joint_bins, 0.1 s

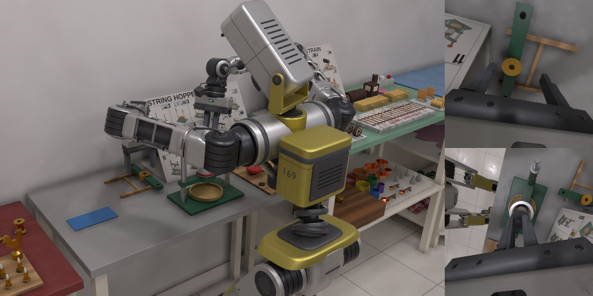R joints 113 18 -93 105 -59 74 -35, 324 47 227, -14 26 -96, 87 50 0, 14. L joints 96 29 -110 73 100 -75 42, 539 177 59, 0 0 -100, 0 100 0, 83. Torso joints 326. Base. Camera -841 935 854, 71 -57 -42, -62 -79 3

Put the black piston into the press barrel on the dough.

128 128 128 128 128 128 127 0 128 128 128 128 128 128 128 192 128 128 128 128
